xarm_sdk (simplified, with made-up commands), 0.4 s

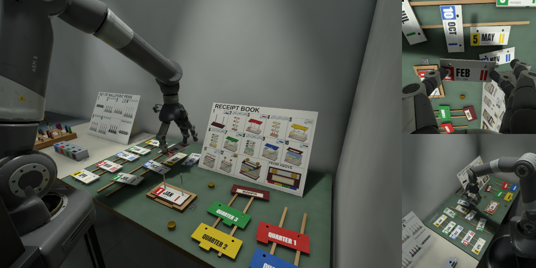R 466 -269 127, 2 -1 -100, 83 -55 2, 94, tips 0 -61 176, 30 95 176, 0 57 178, -30 95 176. Base. Camera -286 -435 449, 93 7 -35, 7 -100 -3
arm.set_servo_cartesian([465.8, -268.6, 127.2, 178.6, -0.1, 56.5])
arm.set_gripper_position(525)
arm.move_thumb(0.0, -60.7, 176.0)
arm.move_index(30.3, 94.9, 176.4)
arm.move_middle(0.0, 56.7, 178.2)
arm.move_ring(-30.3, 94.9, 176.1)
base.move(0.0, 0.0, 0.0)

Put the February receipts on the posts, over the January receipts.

arm.set_servo_cartesian([383.7, -266.1, 143.5, 179.2, 0.4, 18.2])
arm.set_gripper_position(439)
arm.move_thumb(0.0, -46.4, 175.2)
arm.move_index(30.3, 94.5, 176.5)
arm.move_middle(0.0, 34.9, 176.1)
arm.move_ring(-30.3, 95.4, 175.9)
base.move(0.1, 0.0, 0.0)
